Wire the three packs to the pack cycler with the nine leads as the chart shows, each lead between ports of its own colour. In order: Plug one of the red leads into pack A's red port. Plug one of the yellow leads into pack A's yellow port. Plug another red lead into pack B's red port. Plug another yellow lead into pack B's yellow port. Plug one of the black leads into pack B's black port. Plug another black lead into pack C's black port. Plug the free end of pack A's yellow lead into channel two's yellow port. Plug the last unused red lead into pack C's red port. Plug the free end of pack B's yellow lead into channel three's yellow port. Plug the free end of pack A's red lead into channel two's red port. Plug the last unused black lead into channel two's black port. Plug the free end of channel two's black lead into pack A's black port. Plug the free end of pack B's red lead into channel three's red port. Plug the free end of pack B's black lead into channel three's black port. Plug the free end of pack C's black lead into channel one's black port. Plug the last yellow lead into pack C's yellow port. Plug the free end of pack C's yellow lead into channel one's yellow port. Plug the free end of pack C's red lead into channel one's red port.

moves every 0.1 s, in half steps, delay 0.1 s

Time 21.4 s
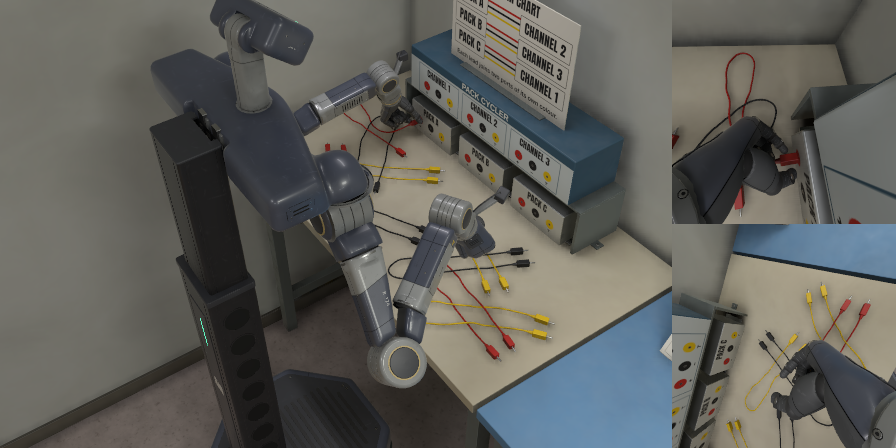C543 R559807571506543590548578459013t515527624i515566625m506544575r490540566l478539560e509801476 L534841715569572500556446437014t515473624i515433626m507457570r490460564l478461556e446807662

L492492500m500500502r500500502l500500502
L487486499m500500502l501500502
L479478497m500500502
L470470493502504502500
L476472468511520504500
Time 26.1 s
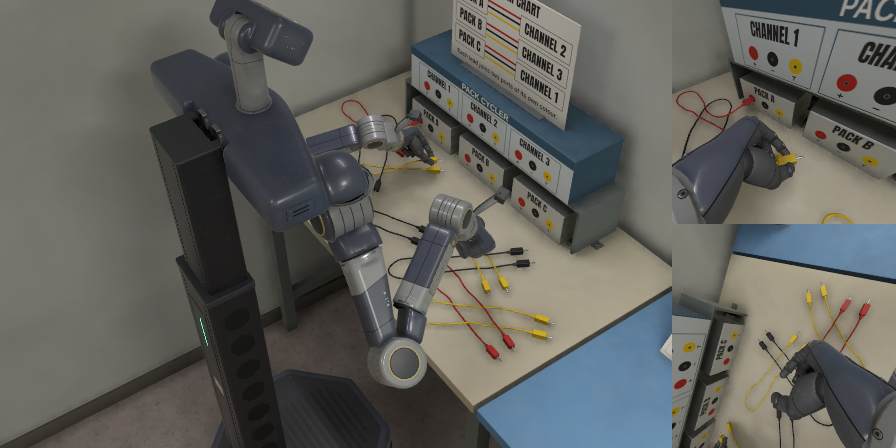C543 R559807570506543590548578459013t515527624i515566625m506544575r490540566l478539560e509801477 L541832665561578488491491401001t515464624i516441625m507457571r490460563l479461557e432820642

L483440553464456496500t502485495i502514495m500500497l501499498
L481476562462452494500t503483494i503516494m500500497r500500497l500500498
L478510565461452492500t503482493i503518493m500500497l500500498
L480554558466456493500t502484495i502515495m500500497r500499497l500500498e499504494
L486586546472464494500t501490497i501510497m500500497r500499497l500499498e490510484
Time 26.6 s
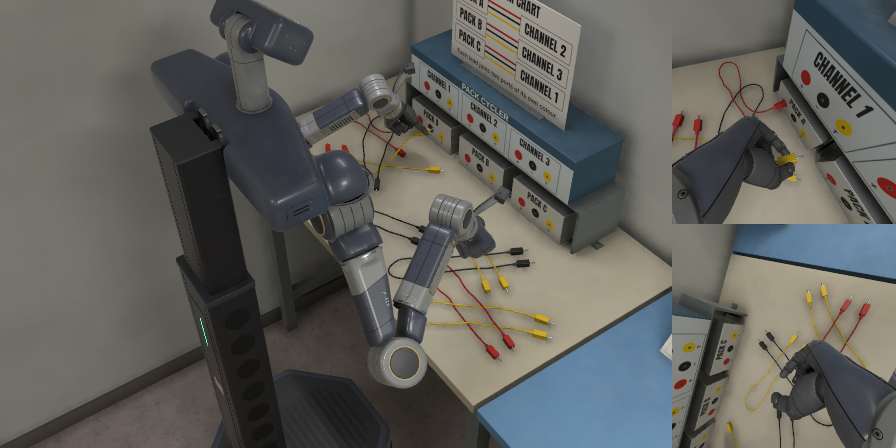C543 R559808571506543590548578459013t515527624i515566625m506544575r490540566l478539560e509801477 L536827682570570490534455417000t515464624i516441625m507456566r490460559l479460553e441815651

L498582537480474494500t501491497i501509497m500500497l500499498
L509560531487482497500t502489496i502511496m500499498r500499498
L518534525t501487496i502513496l500499499
L523512519500498500500t502485495i503515495r500498499
L517500512t501487496i502513496m500499499
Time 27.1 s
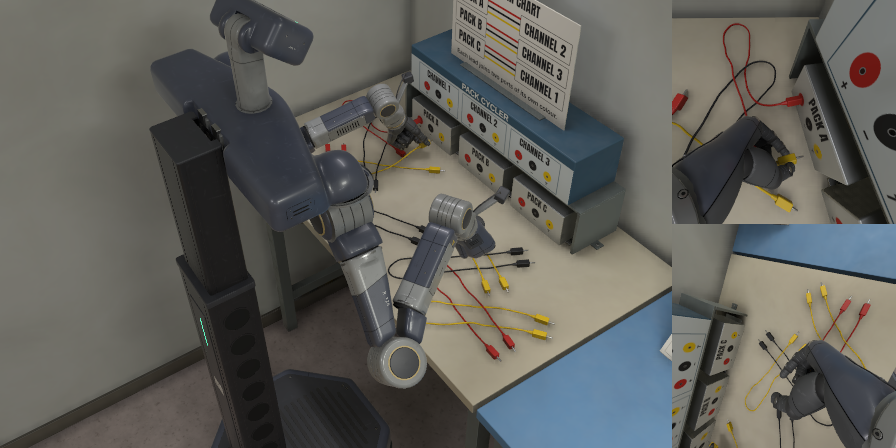C543 R559808571506543590548578459013t515527624i515566625m506544575r490540566l478539560e509801476 L540841691573568493544445428001t515464624i516440626m507456563r490458556l478458551e443815651

L508498506t501492498i501509497
hold
hold
hold
hold
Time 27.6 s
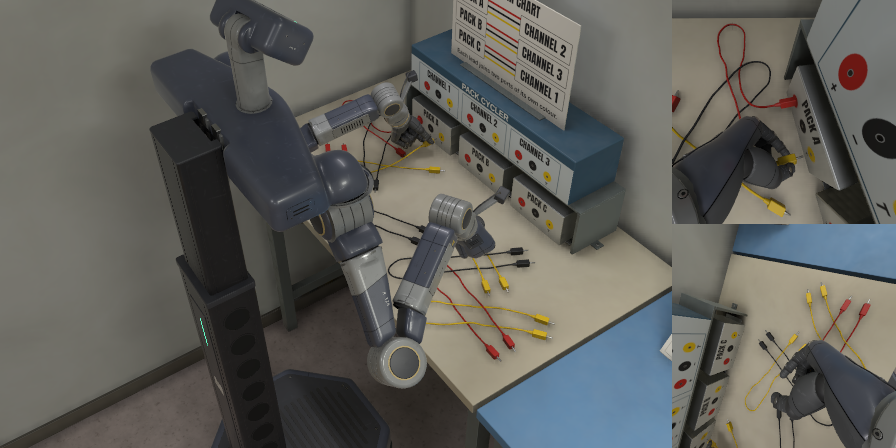C543 R559807571506543590548578459013t515527624i515566625m506544575r490540566l478539560e509801476 L541841692573568493544446428002t515465624i516440626m507455562r490457556l478458551e444814652

hold
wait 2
L507498503497496505500
L516498507494494508500
L516498507495496505500
L510498506
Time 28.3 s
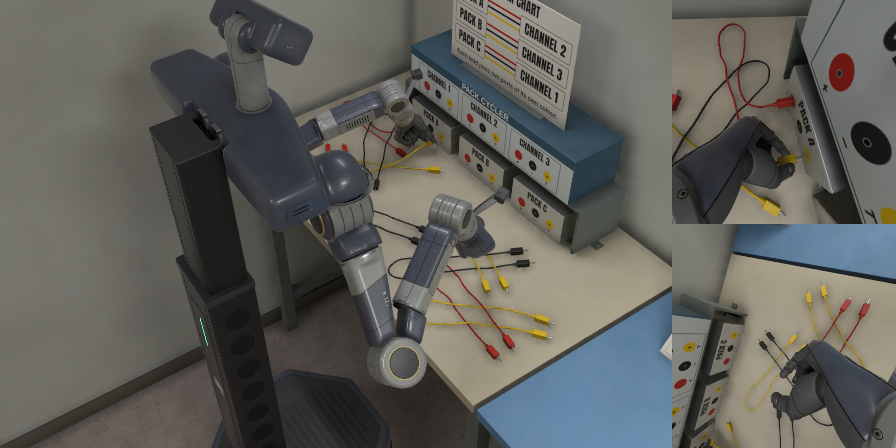C543 R559807571506543590548578459013t515527624i515566625m506544575r490540566l478539560e509801477 L543841693571570493547445431002t515465624i516440626m507455562r490457556l478458551e448812654

L508498506
L507498505
L503498503
Lt503490497
Lt504488496i502511496
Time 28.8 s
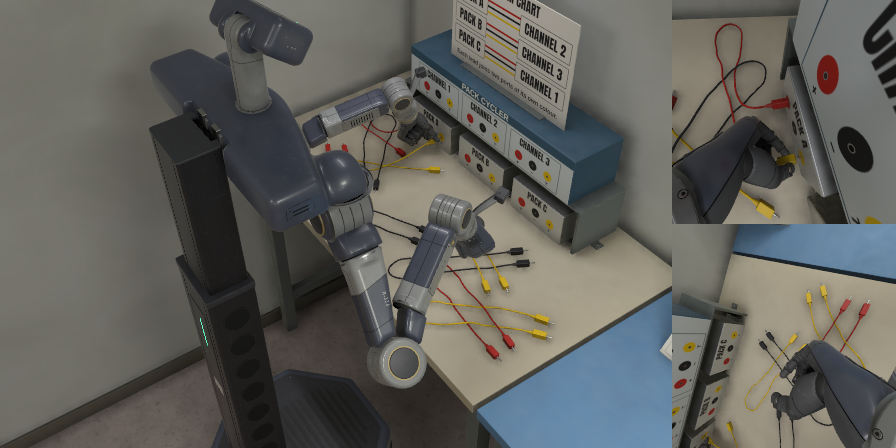C543 R558807571506543590548578459013t515527624i515566625m506544575r490540566l478539560e509801477 L545841694571570493548445431002t514464624i516440626m507455562r490457556l478458551e450810655

Lt504487496i502513496
Lt504485495i503515495r499500500
Lt504484494i503517494
Lt504482493i503518493
hold
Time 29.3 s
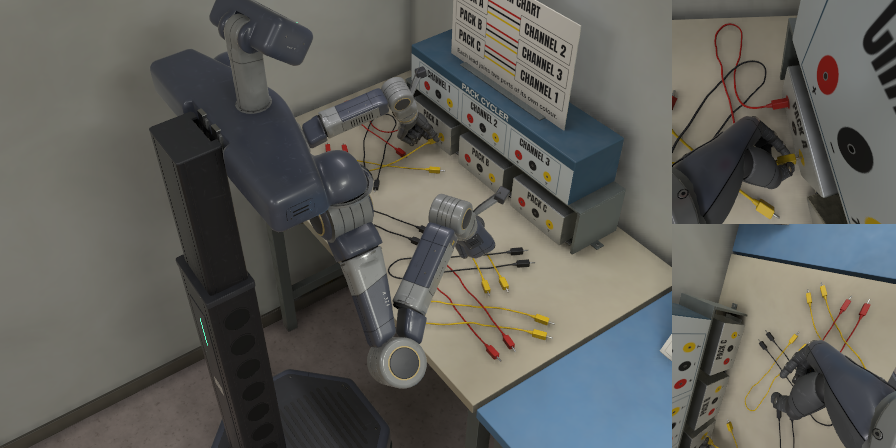C543 R559807571506543590548578459013t515527624i515566625m506544575r490540566l478539560e509801477 L545841694571570493548445431001t515463624i516440626m507455562r490457556l478458551e450810655

L502498500500498500500t504480492i503521491
L506496499500490502500t505477490i505524490
L510496498499480504500t505476490
L512496499499476504500e529482510
L513496503498478502500i505525489
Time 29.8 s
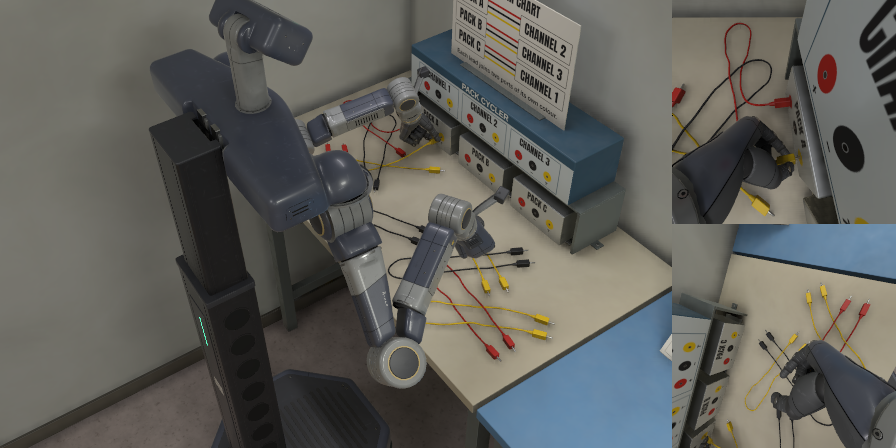C543 R558807570506543590548578459013t515527624i515566625m506544575r490540566l478539560e509801477 L546841693569572500556446437000t515463624i515440625m507455562r490457556l478458551e453809656

L513496505498480502500
L514494507500482502500
L514494507502488502500
L512494509t509478490
L512496508
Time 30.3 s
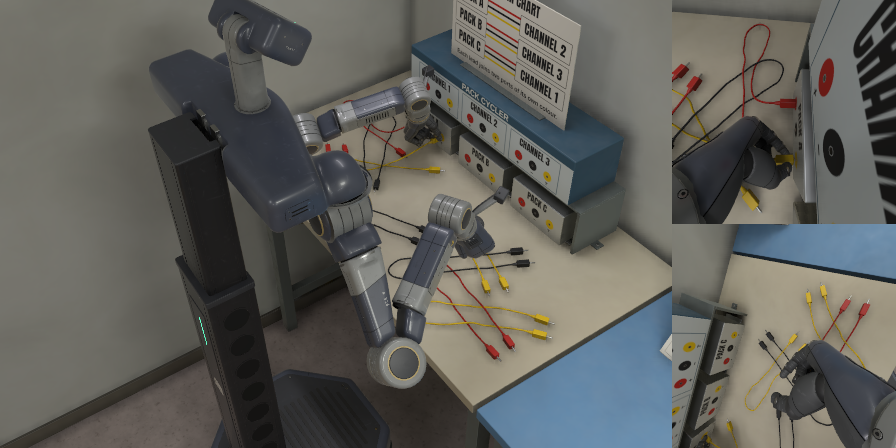C543 R558807570506543590548578459013t515527624i515566625m506544575r490540566l478539560e509801477 L548840694566575510567448447000t511461623i515439626m507455562r490457556l478458551e459806657

L513498503t512479491
L513500505
L514500507
L512500508
L508498508
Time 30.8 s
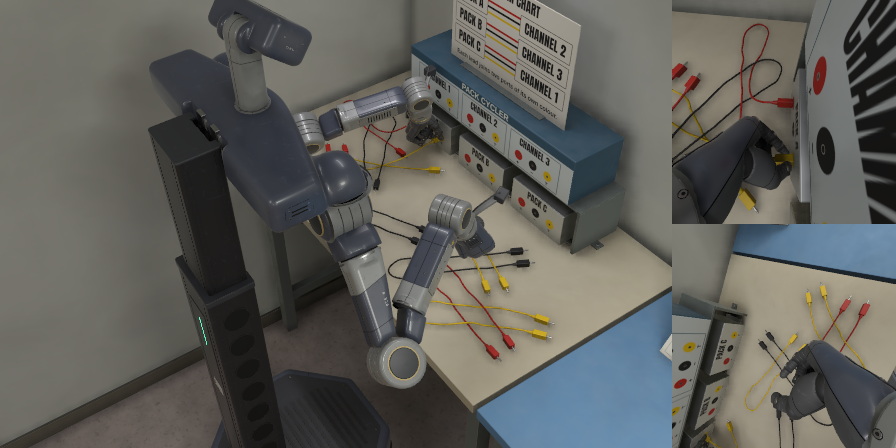C543 R558807570506543590548578459013t515527624i515566625m506544575r490540566l478539560e509801477 L549841695566575510567448447000t512461623i515439626m507455562r490457556l478458551e460805657

L508496508
L510494508
L514494507t512479492i505526489
L515496505
L515498505t506479491i505527488
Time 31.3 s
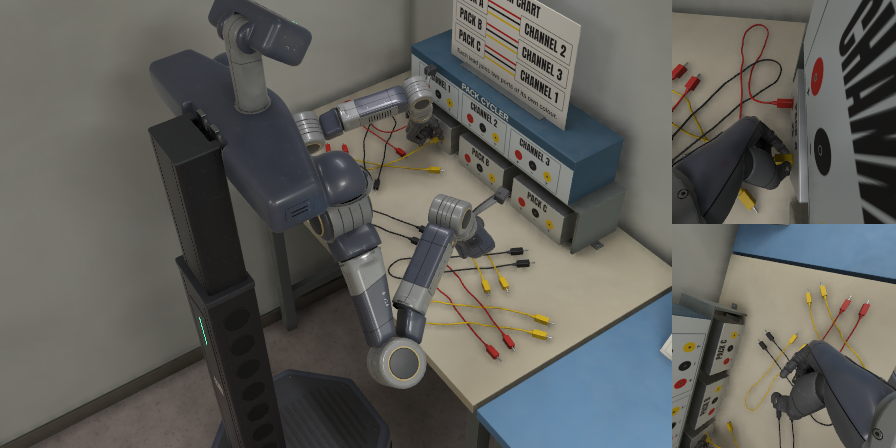C543 R558807570506543590548578459013t515527624i515566625m506544575r490540566l478539560e509801477 L549840695565575509567448447000t511460623i515438626m507455562r490457556l478458551e461805657

L514500507501502496500
L507500505501508496500
L498500498501516494500t509481492
L490500494501518494500
L486500493501516496500
